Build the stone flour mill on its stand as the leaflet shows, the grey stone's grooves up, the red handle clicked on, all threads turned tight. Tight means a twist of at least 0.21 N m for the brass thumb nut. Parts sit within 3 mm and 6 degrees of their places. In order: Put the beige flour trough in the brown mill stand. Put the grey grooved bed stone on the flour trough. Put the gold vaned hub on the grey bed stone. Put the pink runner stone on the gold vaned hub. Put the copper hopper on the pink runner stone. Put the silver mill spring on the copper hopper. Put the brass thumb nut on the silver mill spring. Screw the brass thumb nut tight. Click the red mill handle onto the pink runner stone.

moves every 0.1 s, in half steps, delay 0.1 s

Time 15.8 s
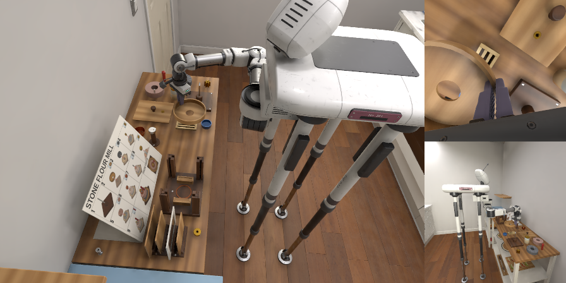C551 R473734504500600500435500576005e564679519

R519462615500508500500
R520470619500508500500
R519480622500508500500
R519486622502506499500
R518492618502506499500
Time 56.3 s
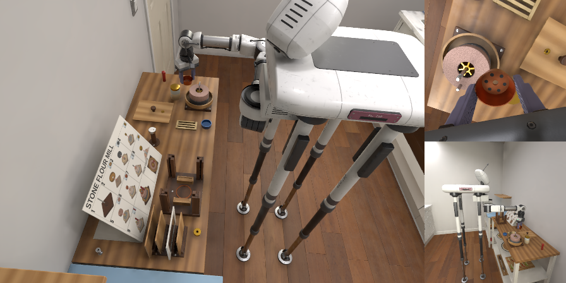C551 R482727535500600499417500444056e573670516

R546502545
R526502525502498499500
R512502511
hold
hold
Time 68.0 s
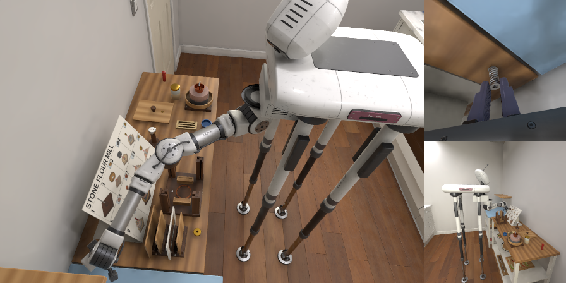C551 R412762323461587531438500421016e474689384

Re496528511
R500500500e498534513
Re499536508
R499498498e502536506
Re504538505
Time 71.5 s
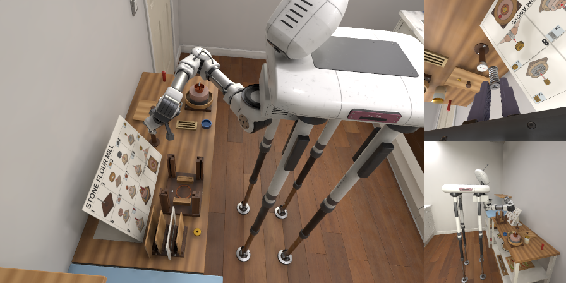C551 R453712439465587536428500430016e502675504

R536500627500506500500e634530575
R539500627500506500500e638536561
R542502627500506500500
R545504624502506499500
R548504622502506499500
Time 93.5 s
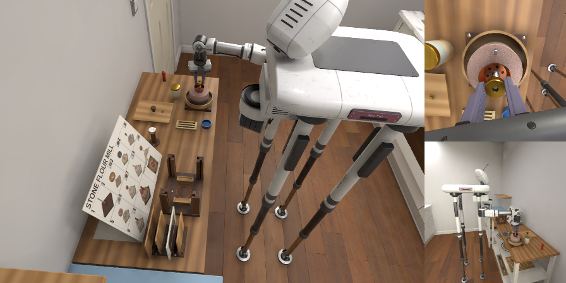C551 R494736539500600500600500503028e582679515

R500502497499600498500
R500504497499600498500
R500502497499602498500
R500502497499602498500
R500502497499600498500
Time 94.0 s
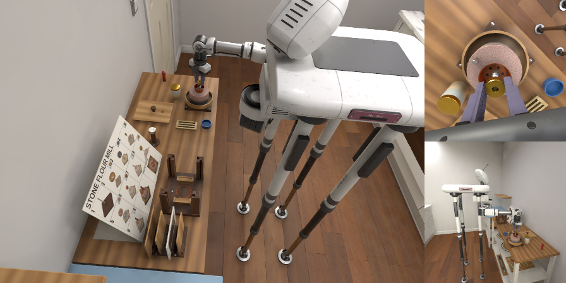C551 R494736539499600500565500424028e582676514

R500504497499600498500
R499502498499590498500
R499502498499554498500
hold
hold
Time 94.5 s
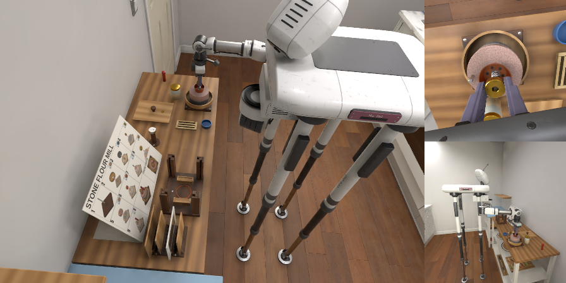C551 R494737539499600500503500400028e582674514

R500500500500500500500
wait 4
R499502498500498500510
R499502498499494498508
R499504498499484498500
R499502498500466500500
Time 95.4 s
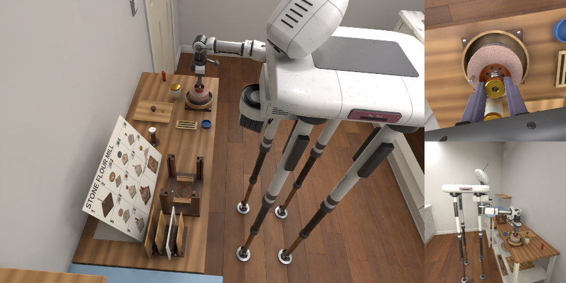C551 R494737539500600500505500400037e582674514

R500500500500430500500
R501500502500396500500
R501500502500380500500
R500500500498376501500
R500500500498376501500
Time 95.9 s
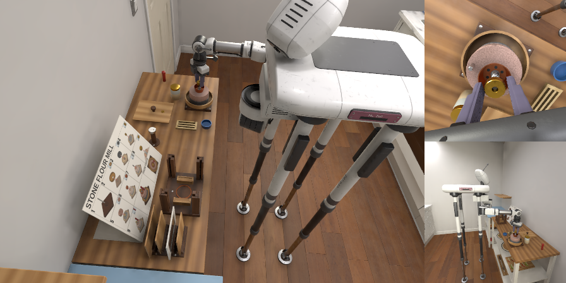C551 R494737539500600500565500424036e582675514

R500500500500376500500e501518502
R500500500500376500500
R500500500500374500500
R500500500500374500500
R500500500498376501500
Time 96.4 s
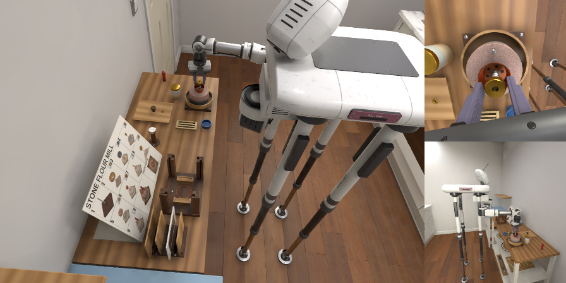C551 R494737539500600500597500524036e582679515

R500500500498376501500
R500500500498376501500
R500500500500376500500
R500500500500376500500
R500500500500376500500e498514501
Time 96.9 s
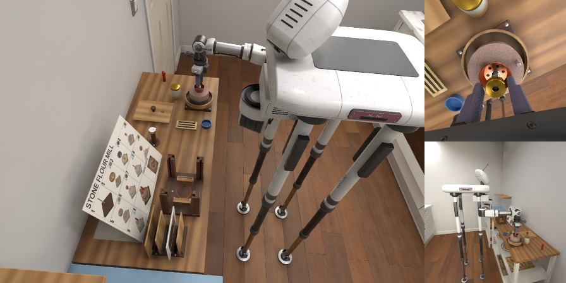C551 R494737539500600500512500599036e582680515

R500500500498376501500
R500500500498374501500
R500500500500374500500
R500500500500376500500
R500500500500376500500
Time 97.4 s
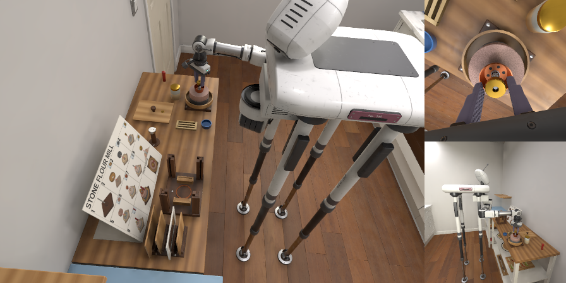C551 R494737539500600500416500555036e582682515

R500500500498376501500
R500502500498376501500
R500502500500376500500
R500500500500376500500
R500500500500374500500
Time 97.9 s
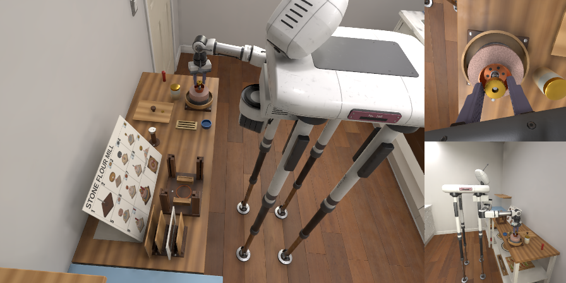C551 R494737539500600500413500451036e582683515

R500500500500382500500e498512501
R500500500500424500500
R500500500500470500500
hold
hold
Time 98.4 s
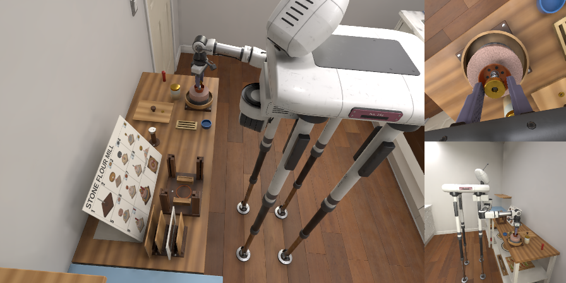C551 R494737539500600500463500407036e582685515

R500498500500502500464
R500498500500504500500
R500500500500512500500
R500500500500526500500
R500500500500562500500
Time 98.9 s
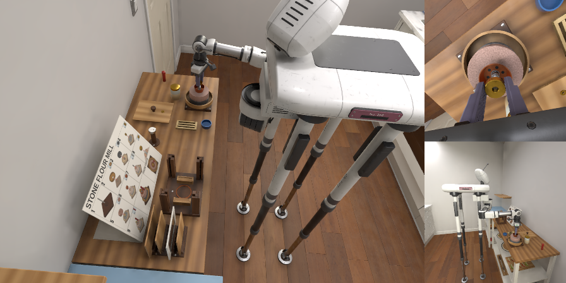C551 R494737539500600500454500411029e582685515

R500502500500594500500
R500502500500612500500
R500502500500616500500
R500502500500618500500
R500502500500616500500e500500500
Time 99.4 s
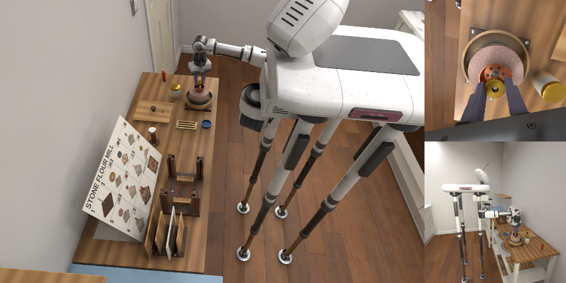C551 R494737539500600500403500474029e582684515

R500502500500616497500
R500502500500616497500
R500500500500618500500e500502500
R500500500502618499500
R500500500502616499500
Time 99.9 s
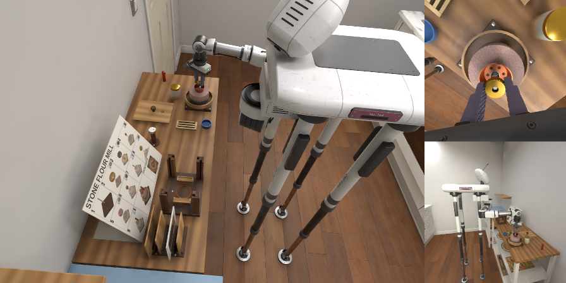C551 R494737539500600500436500577029e582683515

R502502499500616500500
R502502499500616500500
R502502499500616500500e500502500
R502502499500616500500
R502502499502618499500
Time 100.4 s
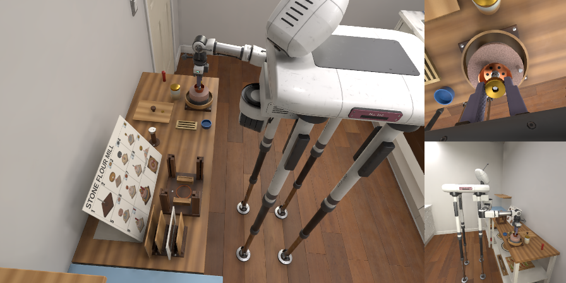C551 R494737539499600500532500595029e582683515

R502502499500618497500
R502502499499616498500
R502502499500616500500
R502502499502616499500e500500500
R502502499502616499500
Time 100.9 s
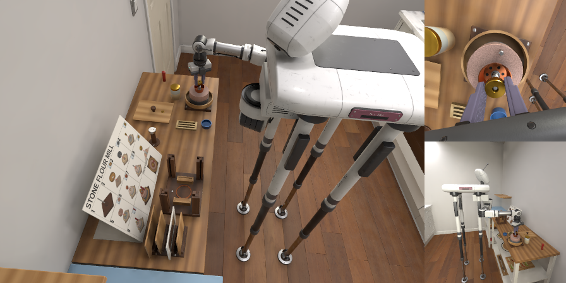C551 R494737539500600500598500521029e582681515

R500502497499616498500
R500502497499616498500
R500502497500616497500
R500502497500616497500
R500502497499616498500e500500500
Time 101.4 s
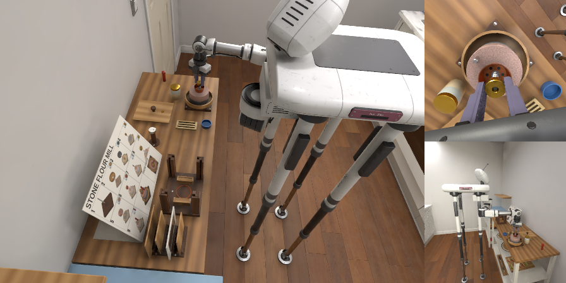C551 R494737539500600500576500434029e582680515

R500502497500618500500
R499502498500610500500
R499502498499570498500
R499502498500528500500
hold
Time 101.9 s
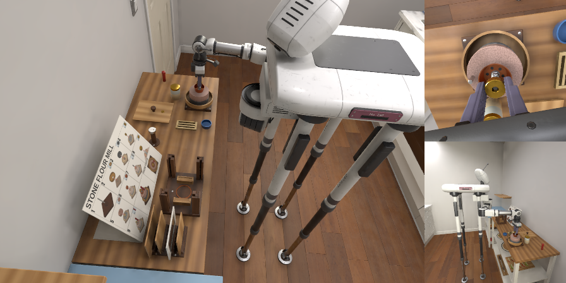C551 R494737539500600500503500400029e582679515

hold
R499500498500498500510
R499500498500496500508
R499502498498484501500
R499500498498464501500
R501500502500428500500
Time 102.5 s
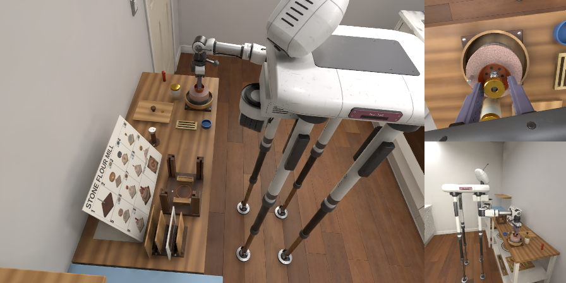C551 R494737539500600500510500400037e582679515

R501500502500396500500
R500500500500380500500e498512501
R500500500500376500500
R500500500500376500500
R500500500500376500500
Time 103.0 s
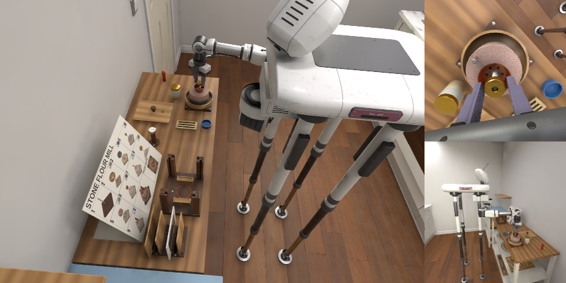C551 R494737539500600500591500459037e582681515

R500500500500374500500
R500500500500374500500
R500500500498376501500e500508500
R500500500498376501500
R500500500500374500500
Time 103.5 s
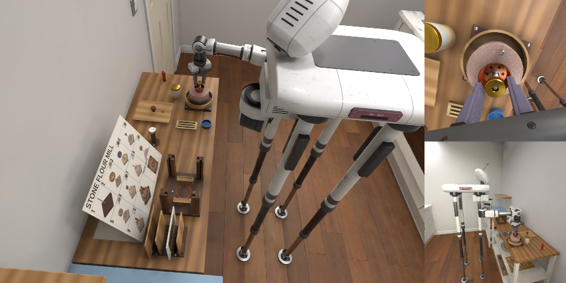C551 R494737539500600500578500563037e582682515

R500498500500374500500
R500500500500376500500
R500500500498376501500
R500500500498374501500
R500500500500374500500e498512501
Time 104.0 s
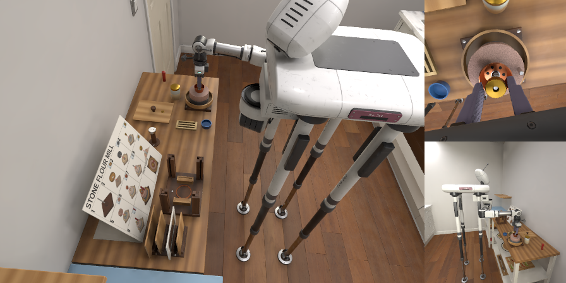C551 R494737539500600500478500598037e582682515

R500500500500376500500
R500502500500376500500
R501502502500376500500
R500500500500374500500
R500500500497374500500
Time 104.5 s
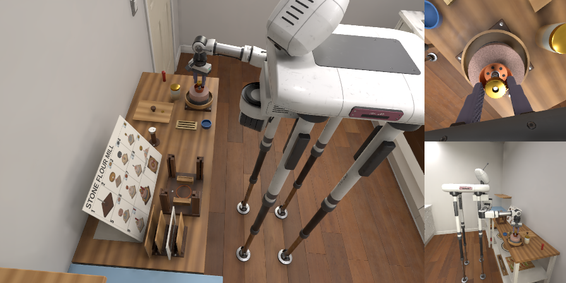C551 R494737539500600500403500524037e582684515

R500500500497376500500e500504500
R500500500500376500500
R500500500500376500500
R500498500500374500500
R500500500500382500500
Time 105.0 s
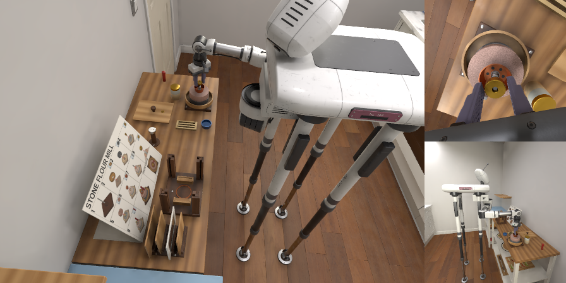C551 R494737539500600500426500432037e582684515

R500500500500424500500
R500500500500470500500
hold
hold
R500500500500502500464
R500500500500504500500
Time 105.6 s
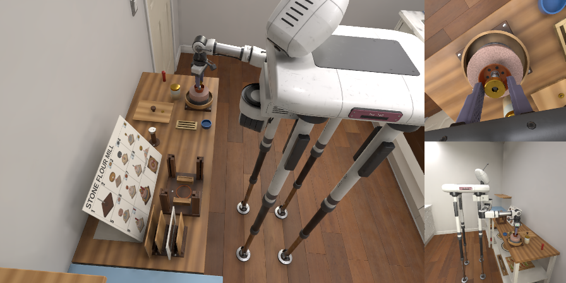C551 R494737539500600500463500407037e582684515

R500500500500512500500e498508501
R500500500500526500500
R500500500500562500500
R500500500500596500500
R500500500500612500500
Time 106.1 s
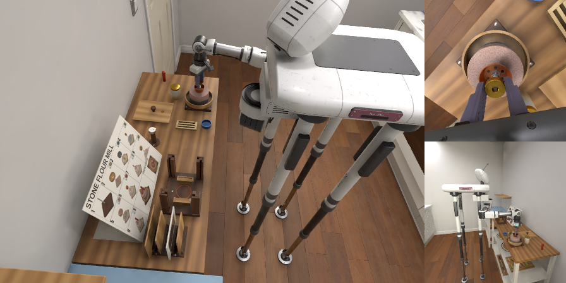C551 R494737539500600500429500429029e582684515

R500500500500616500500
R500500500500616500500
R500500500500616500500
R500500500502616499500e500500500
R500500500502618499500
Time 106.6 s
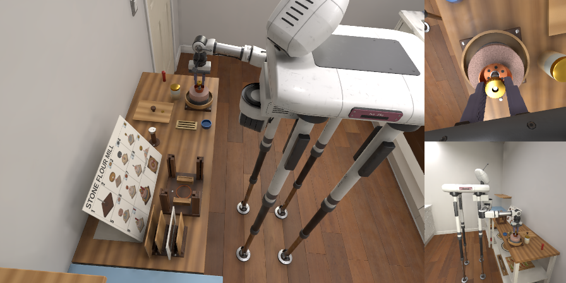C551 R494737539500600500403500524029e582684515

R500500500502618499500
R500500500502616499500
R500500500500616500500e500498500
R500500500500616500500
R500500500500618500500
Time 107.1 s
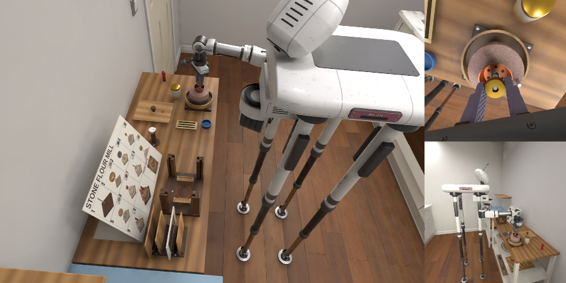C551 R494737539500600500471500596029e582683515

R500500500500618500500e500500500
R500500500500616500500
R500500500499616498500
R500500500499616498500
R500500500502618499500e500498500
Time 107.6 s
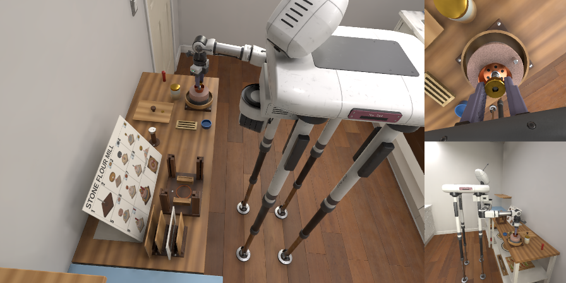C551 R494737539500600500567500574029e582682515

R500500500502618499500
R500500500502616499500
R500500500502616499500
R500500500500616497500
R500500500500616497500e498502501
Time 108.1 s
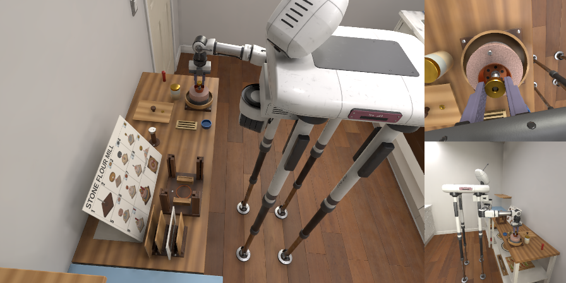C551 R494737539499600500600501491029e582682515

R500500500500616497500
R500500500500618497500
R500500500500618497500
R500500500499616498500
R500500500500608500500
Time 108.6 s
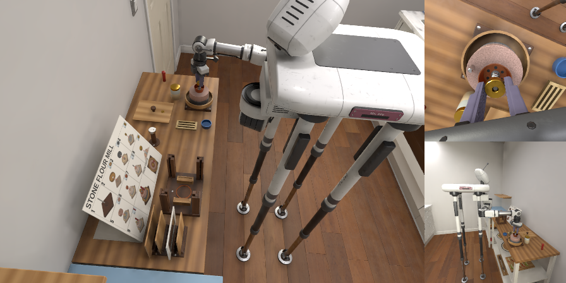C551 R494737539500600500543500410029e582681515

R500500500500572500500
hold
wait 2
R500500500500500500510
R500500500500496500507
R500500500500484500500
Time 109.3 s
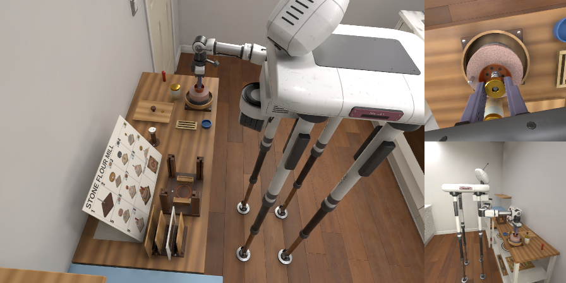C551 R494737539500600500503500400029e582680515

R500500500500466500500
R500500500500430500500
R500500500500396500500
R500500500500380500500e500508500
R500500500500376500500
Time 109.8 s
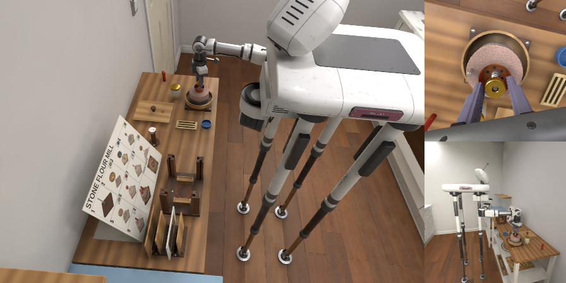C551 R494737539500600500547500412036e582680515

R500500500500376500500
R500500500500374500500
R500502500499374498500
R500500500499376498500e498512501
R500500500498376501500
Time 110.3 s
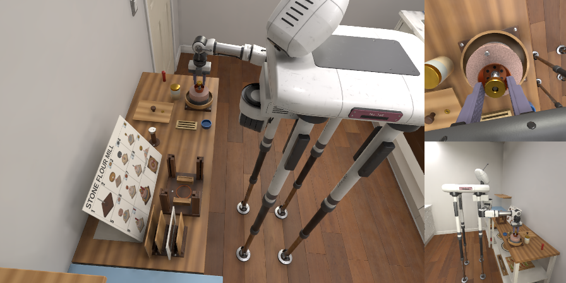C551 R494738539500600500599500513036e582682515

R500500500498376501500
R500500500500374500500
R500500500500374500500
R500500500498376501500
R500500500498376501500
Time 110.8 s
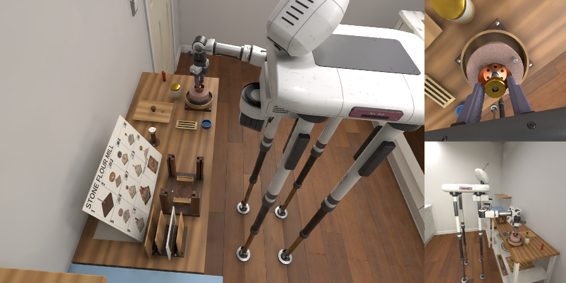C551 R494738539500600500543500590036e582683515

R500500500498376501500e500508500
R500500500500374500500
R500500500500376500500
R500498500500376500500
R500500500498376501500
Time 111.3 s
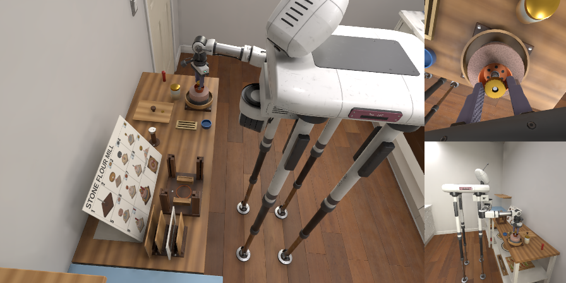C551 R494737539500600500439500579036e582683515

R500500500498374501500
R500500500500374500500e498510501
R500500500500376500500
R500502500500376500500
R500502500500376500500
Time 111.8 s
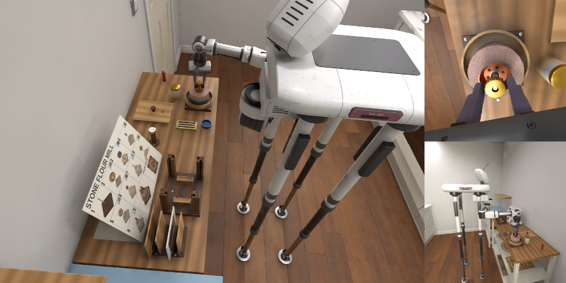C551 R494737539500600500404500471036e582685515

R500500500500374500500
R500500500499382498500
R500500500499424498500
R500500500500470500500
hold
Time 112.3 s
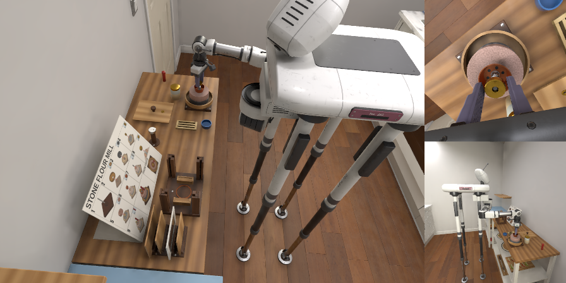C551 R494738539500600500463500407036e582684515

hold
R500500500500502500464
R500500500500504500500
R500500500500512500500
R500500500500526500500
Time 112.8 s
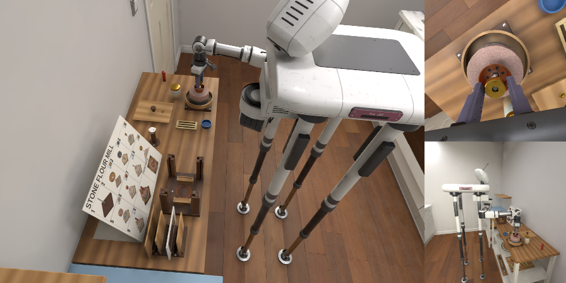C551 R494738539500600500462500408036e582684515

R500500500500562500500
R500500500500594500500e501508502
R500500500500612500500
R500500500500616500500
R500500500502618499500
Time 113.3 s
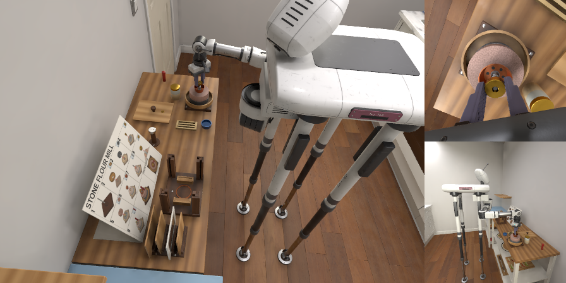C551 R494738539500600500411500454029e582685515

R500500500502618499500
R500500500502616499500
R500500500502616499500
R500500500502616499500
R500500500502616499500e498504501
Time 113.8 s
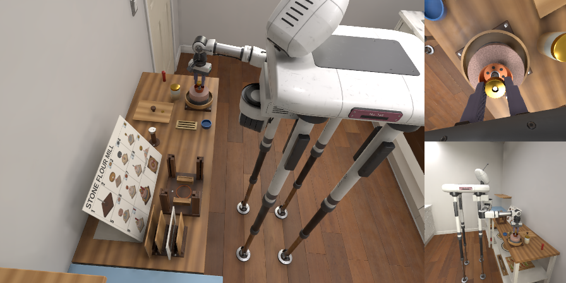C551 R494738539500600500415500553029e582683515

R500500500500616500500
R500500500500618500500
R500500500500618500500
R500500500500616500500
R500500500500616500500
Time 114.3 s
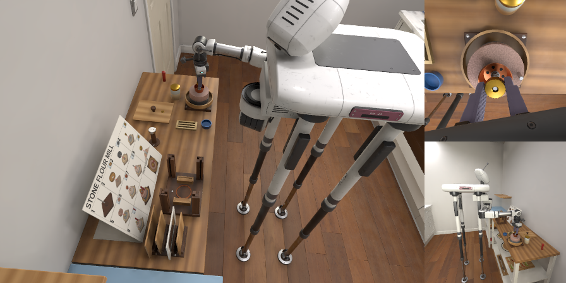C551 R494738539500600500502500600029e582684515

R500500500500616500500
R500500500499618498500
R500500500499618498500
R500500500502616499500
R500500500502616499500
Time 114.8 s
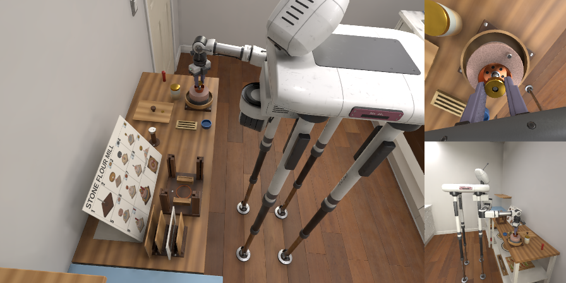C551 R494738539500600500587500550029e582682515

R500500500502616499500e500502500
R500500500502616499500
R500500500500616497500
R500500500500618497500
R500500500500618497500
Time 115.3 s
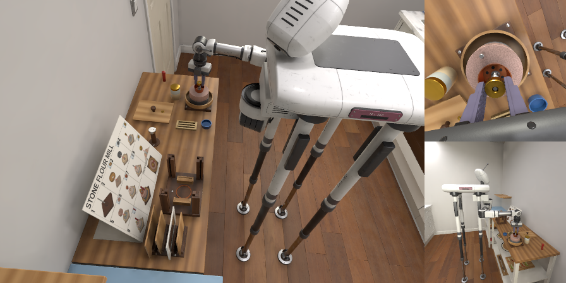C551 R494738539499600500592501461029e582682515

R500500500500616497500
R500500500499616498500
R500500500500610500500e500498500
R500500500500572500500
hold
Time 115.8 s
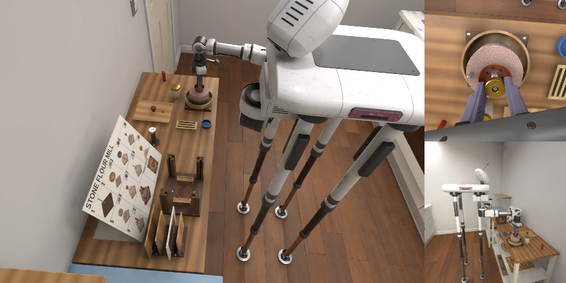C551 R494738539500600500507500400029e582680515

hold
hold
R500500500500500500510
R500500500500496500507
R500500500500484500500
R500500500500466500500
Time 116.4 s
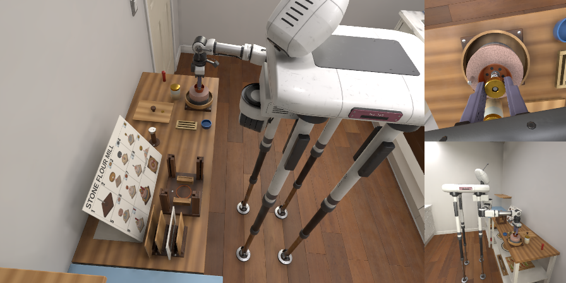C551 R494738539500600500504500400034e582680515

R500500500500434500500
R500500500500406500500
R500500500499392498500
R500500500499388498500
R500500500498386501500e500508500
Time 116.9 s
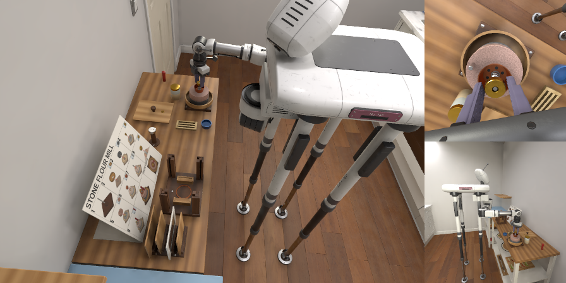C551 R494738539500600500575500434036e582681515

R502500499498388501500
R502500499500388500500
R500498500500388500500
R500500500500386500500
R500500500498386501500
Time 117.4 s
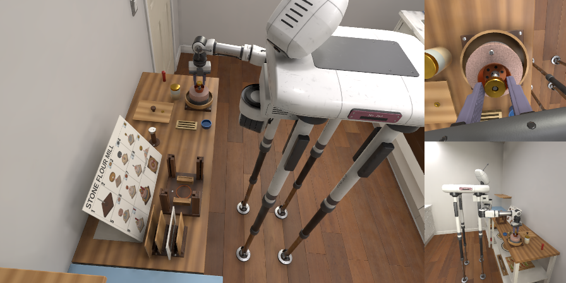C551 R494738539500600500596500528036e582682515

R500500500498388501500
R500500500498388501500
R500500500500388500500e498512501
R500500500500388500500
R498502501498386501500
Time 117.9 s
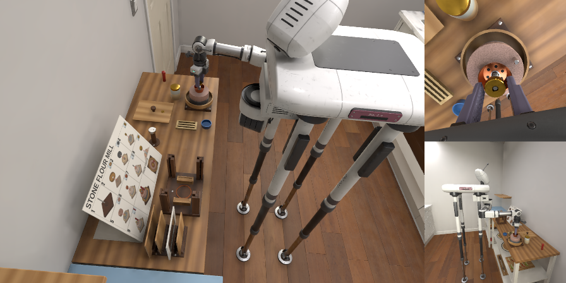C551 R494737539500600500529500596036e582683515

R500502500498386501500
R500500500500388500500
R500500500500396500500
R500500500500432500500
R500500500500472500500
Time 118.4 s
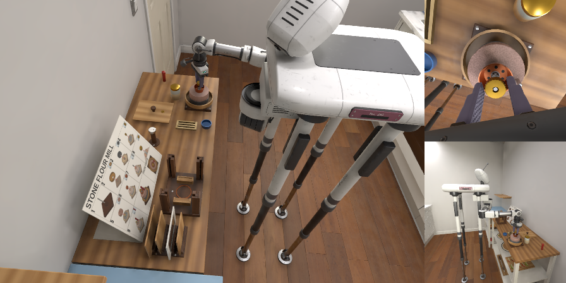C551 R494738539500600500444500583036e582683515

hold
hold
R500500500500502500464
R500500500500504500500
R500500500500512500500
R500500500500526500500
